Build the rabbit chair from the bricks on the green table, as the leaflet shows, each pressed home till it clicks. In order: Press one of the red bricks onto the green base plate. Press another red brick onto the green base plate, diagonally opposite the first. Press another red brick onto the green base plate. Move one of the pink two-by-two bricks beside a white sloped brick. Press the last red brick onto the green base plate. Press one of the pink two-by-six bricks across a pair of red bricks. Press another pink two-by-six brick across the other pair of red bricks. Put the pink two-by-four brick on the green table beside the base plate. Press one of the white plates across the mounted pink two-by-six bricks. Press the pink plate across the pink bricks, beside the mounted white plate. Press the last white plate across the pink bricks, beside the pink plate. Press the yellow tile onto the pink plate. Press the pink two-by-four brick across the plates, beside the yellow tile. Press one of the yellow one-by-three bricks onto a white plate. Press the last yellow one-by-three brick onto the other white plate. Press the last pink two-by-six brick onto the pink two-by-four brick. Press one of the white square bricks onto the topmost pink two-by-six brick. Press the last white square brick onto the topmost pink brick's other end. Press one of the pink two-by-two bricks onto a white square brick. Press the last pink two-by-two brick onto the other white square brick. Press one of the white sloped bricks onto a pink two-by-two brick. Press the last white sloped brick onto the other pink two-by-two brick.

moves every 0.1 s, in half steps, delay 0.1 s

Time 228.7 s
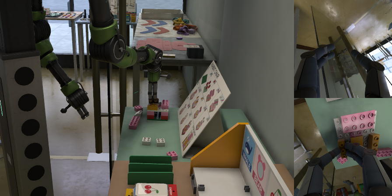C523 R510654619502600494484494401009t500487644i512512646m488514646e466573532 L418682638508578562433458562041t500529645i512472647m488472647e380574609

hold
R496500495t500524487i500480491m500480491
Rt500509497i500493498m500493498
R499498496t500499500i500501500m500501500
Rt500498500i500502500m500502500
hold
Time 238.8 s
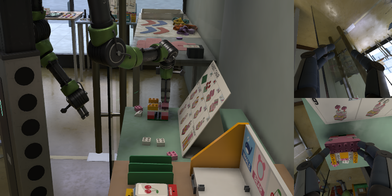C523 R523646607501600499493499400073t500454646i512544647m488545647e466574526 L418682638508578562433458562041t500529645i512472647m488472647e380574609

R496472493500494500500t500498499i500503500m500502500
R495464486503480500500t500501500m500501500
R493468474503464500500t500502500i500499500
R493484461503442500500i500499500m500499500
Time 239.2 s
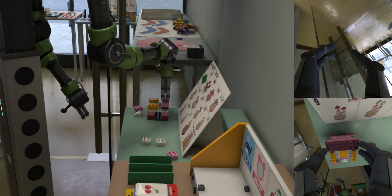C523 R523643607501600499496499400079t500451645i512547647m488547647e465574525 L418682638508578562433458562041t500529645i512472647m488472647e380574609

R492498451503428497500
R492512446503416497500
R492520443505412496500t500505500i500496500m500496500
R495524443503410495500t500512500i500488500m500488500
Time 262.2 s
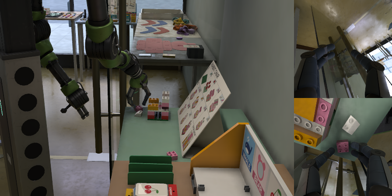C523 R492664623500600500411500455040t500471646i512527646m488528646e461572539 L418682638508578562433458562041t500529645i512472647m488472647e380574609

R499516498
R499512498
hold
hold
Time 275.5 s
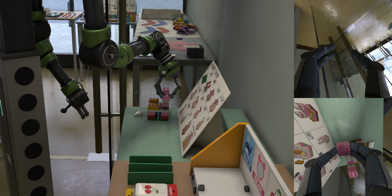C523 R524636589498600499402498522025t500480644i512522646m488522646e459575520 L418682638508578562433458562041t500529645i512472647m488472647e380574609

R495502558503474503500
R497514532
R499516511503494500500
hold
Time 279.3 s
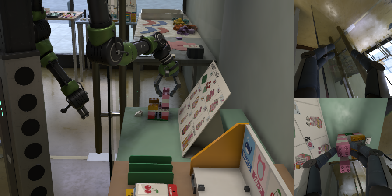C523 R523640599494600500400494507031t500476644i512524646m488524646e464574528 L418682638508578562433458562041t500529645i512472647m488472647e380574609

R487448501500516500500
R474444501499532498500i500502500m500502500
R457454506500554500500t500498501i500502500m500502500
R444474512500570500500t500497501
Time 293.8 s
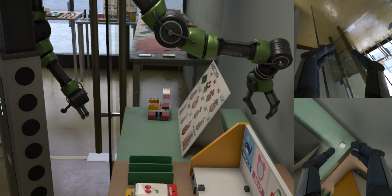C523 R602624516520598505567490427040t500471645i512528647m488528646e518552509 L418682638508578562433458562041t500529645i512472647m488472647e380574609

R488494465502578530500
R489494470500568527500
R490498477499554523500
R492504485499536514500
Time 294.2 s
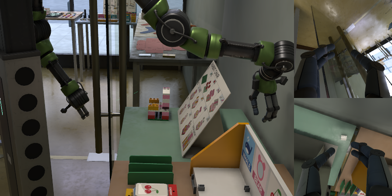C523 R600624510504600501529500404040t500471645i512528647m488528646e520550505 L418682638508578562433458562041t500529645i512472647m488472647e380574609

R492508491498522507500
R495508494
R496504498498506501500
hold
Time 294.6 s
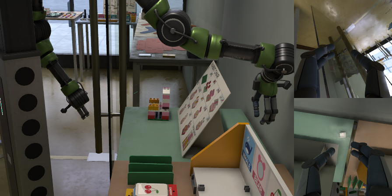C523 R599626509500600500520500402040t500471645i512528647m488528646e520549504 L418682638508578562433458562041t500529645i512472647m488472647e380574609

hold
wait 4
R494496502
hold
hold
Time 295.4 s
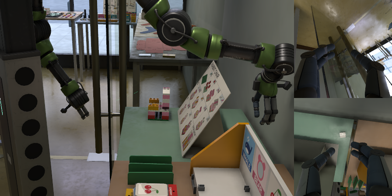C523 R600626509500600500519500402040t500471645i512528647m488528646e520549504 L418682638508578562433458562041t500529645i512472647m488472647e380574609

hold
hold
R498502501 L497502500
R498510501e503510500 L497512500e500512500
R498524501e503526500 L497526500e500528500
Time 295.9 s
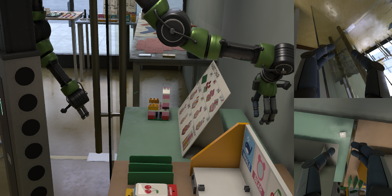C523 R599626509500600500519500402040t500471645i512528647m488528646e519550505 L418682638508578562433458562041t500529645i512472647m488472647e380574609

R497540500e500544500 L498544501e500544500
R497556500e503550500 L498558501e507554496
R497566500e504552499 L498568501e516558494
R497564500e504552499 L499566498e513558494
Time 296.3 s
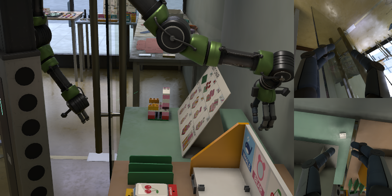C523 R599633509500600500519500402040t500471645i512528647m488528646e520555505 L418689638508578562433458562041t500529645i512472647m488472647e380580609

R497560500e503554500 L499562498e507558496
R497554500e500556500 L497556500e500556500
R497552500e500556500 L498556501e500556500
R496552501e500556500 L498554501e500556500
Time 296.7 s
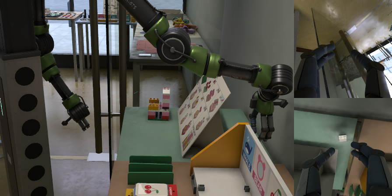C523 R599643509500600500519500402040t500471645i512528647m488528646e520563504 L418699638508578562433458562041t500529645i512472647m488472647e382589608

R497552500e502554499 L497554500e500556500
R498550501e500554500 L497552500e497556500
R498552501e503554500 L497556500e500556500
R498552501e500556500 L498556501e500556500
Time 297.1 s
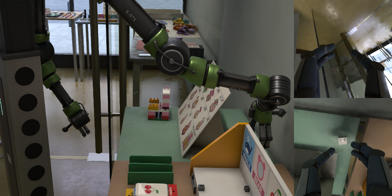C523 R599652509500600500519500402040t500471645i512528647m488528646e520572504 L418708638508578562433458561041t500529645i512472647m488472647e382598608

R497554500e500556500 L498556501e500556500
R497548500e500558500 L498548501e491556502
R497536500e497554500 L497538500e484550506
hold
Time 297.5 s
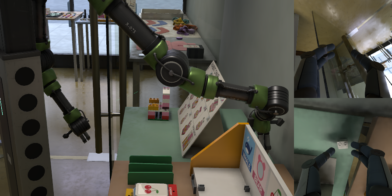C523 R599660509500600500519500402040t500471645i512528647m488528646e520581505 L418716638508578562433458562041t500529645i512472647m488472647e381607608

hold
hold
hold
R496514501
R496526501
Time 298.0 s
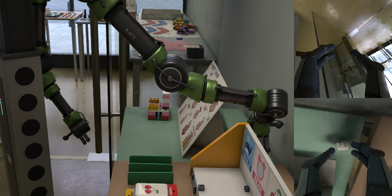C523 R599662509500600500519500402040t500471645i512528647m488528646e520586505 L418718638508578562433458562041t500529645i512472647m488472647e380611609

R494534502
R496530501
R497522500
R497512500
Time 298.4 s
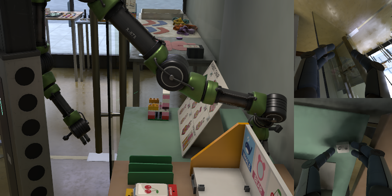C523 R599667509500600500519500402040t500471645i512528647m488528646e521585504 L418718638508578562433458562041t500529645i512472647m488472647e380611609

hold
hold
R498500501
Rt500505500i500494500m500496501
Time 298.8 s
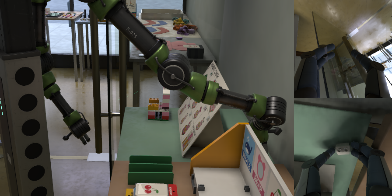C523 R599668509500600500519500402040t500471645i512528647m488528646e521584504 L418718638508578562433458562041t500529645i512472647m488472647e380611609

hold
Rt500505500m500496500
Rt500505500i500494500m500495500
Rt500505500i500494500m500494500
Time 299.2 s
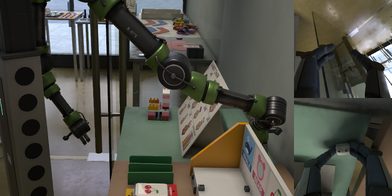C523 R599668509500600500519500402030t500477646i512523647m488523647e522584504 L418718638508578562433458562041t500529645i512472647m488472647e380611609

Rt500501500i500499500
Rt500507498i500494498m500495498
Rt500520491i500484494m500485494
Rt500532483i500474489m500476489
Rt500534482i500472488m500474489
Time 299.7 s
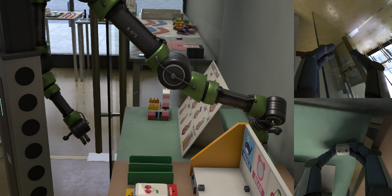C523 R599668509500600500519500402026t500478645i512522647m488522646e522584504 L418718638508578562433458562041t500529645i512472647m488472647e380611609

Rt500532483m500473489
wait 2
R497488500m500473488
R497478500502498499500
R497468497502494496500
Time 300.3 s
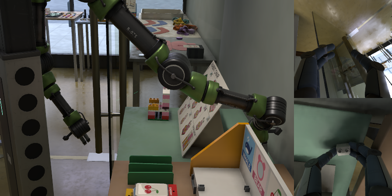C523 R599668509500600500519500402025t500480644i512522647m488522646e522584504 L418718638508578562433458562041t500529645i512472647m488472647e380611609

R499466493501486492500
R502468487500472484500
R505472482497456476500
R510474475495442470500
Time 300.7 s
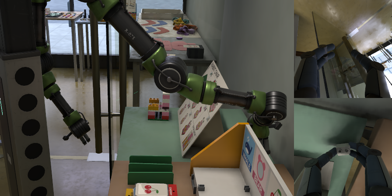C523 R600663508507600500532498405025t500480644i512522647m488522646e518587504 L418718638508578562433458562041t500529645i512472647m488472647e380611609

R513476472492432464500
R513478470488426462500
R513478472483424462500
R513476472480422465500
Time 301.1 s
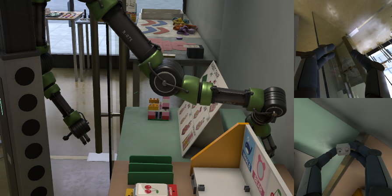C523 R603659503527596501563484424025t500480644i512522647m488522646e515590504 L418718638508578562433458562041t500529645i512472647m488472647e380611609

R512472474475422466500
R513466472474422470500
R512462474469422471500
R511456477468422475500
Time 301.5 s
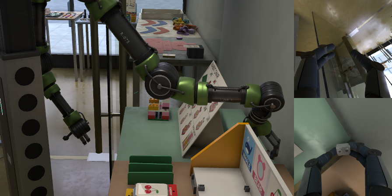C523 R605655498543590504584462461025t500480644i512522646m488522646e511593504 L418718638508578562433458562041t500529645i512472647m488472647e380611609

R511452479465424478500
R510446484462424481500
R507442486460424485500
R502434490458424486500t500531485m500472488
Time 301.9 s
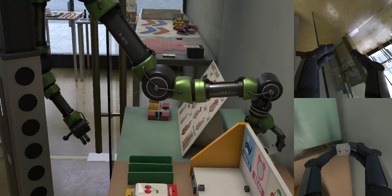C523 R608648496550586506586449501025t500480644i512522646m488522646e509594506 L418718638508578562433458562041t500529645i512472647m488472647e380611609

R500430494458424489500
R496426501458424492500
R492420507458422494500
R486414515459422499500
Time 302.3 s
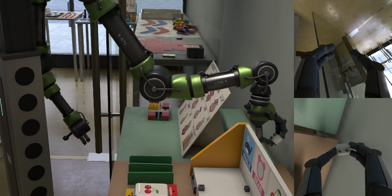C523 R608635495553585509570451552025t500480644i512522646m488522646e507597509 L418718638508578562433458562041t500529645i512472647m488472647e380611609

R480410523459422502500
R472406532459424504500
R466406540460422506500
R459404550461422507500
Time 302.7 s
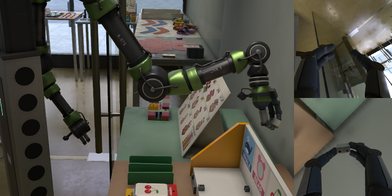C523 R604621499547588511540468586025t500480644i512522646m488522646e505598512 L418718638508578562433458562041t500529645i512472647m488472647e380611609

R454406559463420509500i500471487
R445408570465420509500
R437414582465420509500
R429422597467420511500
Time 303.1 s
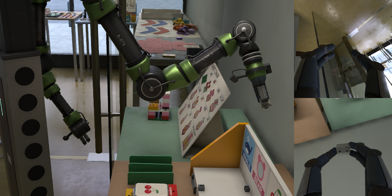C523 R596607510538592511499488599025t500480644i512522646m488522646e502599517 L418718638508578562433458562041t500529645i512472647m488472647e380611609

R421430610468420509500
R412444620470422511500
R407456627472424511500
R404472633475428511500
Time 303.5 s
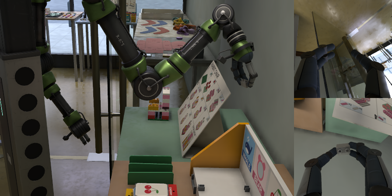C523 R583597528528596509458504590025t500480644i512522646m488522646e497601524 L418718638508578562433458562041t500529645i512472647m488472647e380611609

R404486636479432513500
R402502637482436513500
R404516636484440512500
R404530636486444512500
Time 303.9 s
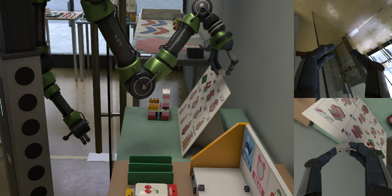C523 R568596550519598506428509568025t500480644i512522646m488522646e490604531 L418718638508578562433458562041t500529645i512472647m488472647e380611609

R405540634488448511500
R407548633491452511500
R410556630492456512500
R411562629494458511500
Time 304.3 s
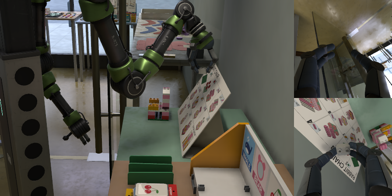C523 R555602569513599504413509548025t500480644i512522646m488522646e483605535 L418718638508578562433458562041t500529645i512472647m488472647e380611609

R413566628495460512500
R413572625495462512500
R414574623495466512500
R417580621498468513500
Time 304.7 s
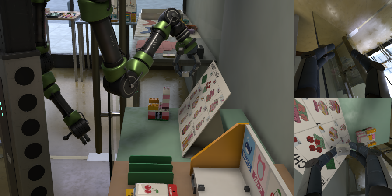C523 R541613590505600502404505527025t500480644i512522646m488522646e476606538 L418718638508578562433458562041t500529645i512472647m488472647e380611609

R419582617499470511500
R427580604499472511500
R438574590501476510500t500530486m500472487
R456562562501484507500
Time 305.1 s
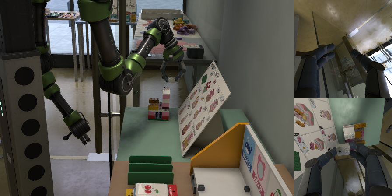C523 R527628610498600500400498509025t500480644i512522646m488522646e472606543 L418718638508578562433458562041t500529645i512472647m488472647e380611609

R474548537
R486530515
hold
hold
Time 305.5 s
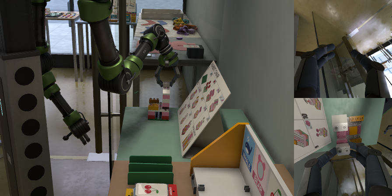C523 R524634615496600500400496506025t500479644i512521646m488521646e471606543 L418718638508578562433458562041t500529645i512472647m488472647e380611609

hold
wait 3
R502498496
hold
R502500496
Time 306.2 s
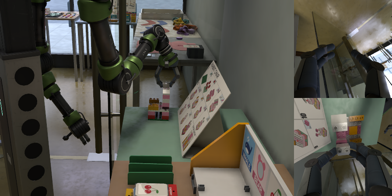C523 R524634615496600500400496506025t500479644i512521646m488521646e471606543 L418718638508578562433458562041t500529645i512472647m488472647e380611609

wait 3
R499500498
R500502497497502500500
R500506497
R500506497
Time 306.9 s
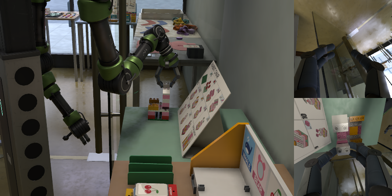C523 R524635615496600500400496506025t500479644i512521646m488521646e471606543 L418718638508578562433458562041t500529645i512472647m488472647e380611609

R500506500500502500500
R500504500
R501504502
hold
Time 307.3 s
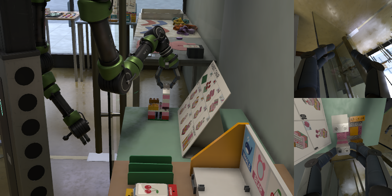C523 R524636615496600499400496507025t500479644i512521646m488521646e471606543 L418718638508578562433458562041t500529645i512472647m488472647e380611609

R501502502
R500504500
R499510498
R496516495
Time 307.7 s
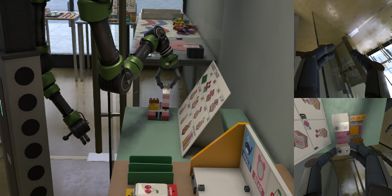C523 R525636615496600499400496507025t500479644i512521646m488521646e471606544 L418718638508578562433458562041t500529645i512472647m488472647e380611609

R496522493
R496524493
R496520493
hold
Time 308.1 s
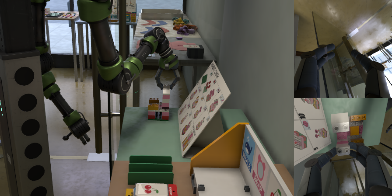C523 R524637615497600500400497507025t500479644i512521646m488521646e471606543 L418718638508578562433458562041t500529645i512472647m488472647e380611609

R496512495t500532483i500473489m500474490
R497504497
hold
R497504497
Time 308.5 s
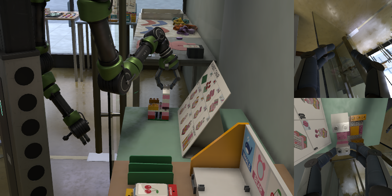C523 R525637615496600500400497508025t500480644i512521646m488521646e471606543 L418718638508578562433458562041t500529645i512472647m488472647e380611609

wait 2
R497502497t500517493i500485495m500486495
R497500497t500501500i500499500m500499500
Rt500499500i500501500m500501500
Rt500498500i500503500m500503500
R499498496t500498500
R499496496i500502500m500502500
R499482498
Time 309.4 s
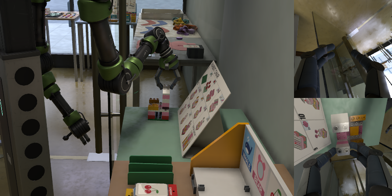C523 R524637615496600499400496507031t500476644i512524646m488524646e471606543 L418718638508578562433458562041t500529645i512472647m488472647e380611609

R499466498
R493440498500500497500
R485422498500500494500t500496500i500504500m500504500
R465416499t500487501i500513500m500512500
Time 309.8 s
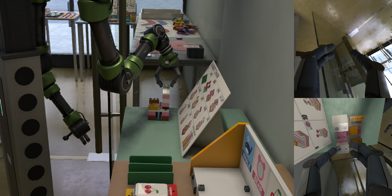C523 R524633615496600499400496507032t500476644i512525646m488525646e471606544 L418718638508578562433458562041t500529645i512472647m488472647e380611609

R446422499502500499500t500487501m500512500
R443442499500500503500t500490501
R455462500500500506500t500495500m500505500
R473480500
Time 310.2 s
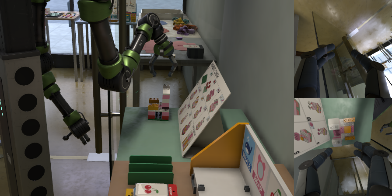C523 R517620615498600500400498507057t500463645i512537647m488536646e470605547 L418718638508578562433458562041t500529645i512472647m488472647e380611609

hold
hold
hold
hold
